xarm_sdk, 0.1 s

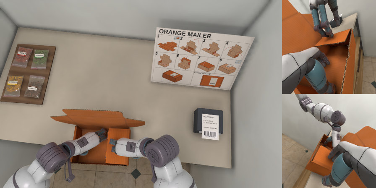R 822 -122 1000, 8 3 -100, 6 100 3, 70, tips 21 13 153, 30 105 155, 6 103 154. L 826 47 903, 2 1 -100, -73 68 -1, 77, tips 20 -9 153, 29 -106 155, 6 -106 155. Base. Camera 782 -181 1895, 31 4 -95, 12 -99 0
right.set_servo_cartesian([821.8, -122.0, 999.8, 178.0, 4.3, 176.6])
right.set_gripper_position(502)
right.move_thumb(21.2, 13.4, 153.4)
right.move_index(30.2, 105.5, 155.1)
right.move_middle(5.8, 102.5, 154.3)
left.set_servo_cartesian([825.6, 46.6, 902.6, -179.2, 1.1, -133.2])
left.set_gripper_position(551)
left.move_thumb(20.4, -8.9, 152.6)
left.move_index(29.4, -106.3, 154.7)
left.move_middle(5.9, -106.5, 154.6)
base.move(0.0, 0.0, 0.0)

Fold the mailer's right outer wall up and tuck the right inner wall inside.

right.set_servo_cartesian([826.3, -115.2, 974.5, 179.6, 3.0, 181.6])
right.set_gripper_position(505)
right.move_index(30.3, 105.5, 154.1)
right.move_middle(5.8, 102.3, 154.6)
left.set_servo_cartesian([825.5, 47.3, 891.9, -178.4, 1.0, -133.5])
left.set_gripper_position(541)
left.move_thumb(21.2, -11.0, 153.4)
left.move_index(29.6, -106.4, 154.8)
left.move_middle(5.8, -106.5, 154.7)
base.move(-0.2, 0.0, 0.0)
